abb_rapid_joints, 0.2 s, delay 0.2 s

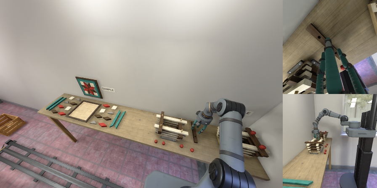R joints 42 -32 62 79 -12 46 -23, 615 -177 53, 0 0 -100, 3 -100 0, 58. Torso joints 873. Base. Camera 22 192 868, 74 21 -64, 27 -96 0
MoveAbsJ [41.7,-32.3,61.7,78.6,-12.1,46.5,-23.5], vmax, fine, tool0;
g_MoveTo 57.6;
Set_torso [872.9];
Set_base [0.0,0.0,0.0];

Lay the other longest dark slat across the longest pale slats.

MoveAbsJ [41.6,-32.2,62.9,78.3,-11.8,45.4,-22.5], vmax, fine, tool0;
Set_base [0.0,-0.1,0.0];
